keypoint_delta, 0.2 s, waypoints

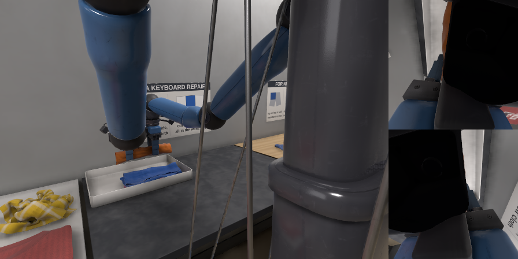R -201 275 918, -6 99 10, -51 -11 86, 48. L -300 276 859, -6 99 9, 51 11 -85, 46. Base. Camera 388, -1 20 98, 100 4 0

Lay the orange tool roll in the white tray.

R500499500497499505502500497 L500500500497499505502500497 B500500500
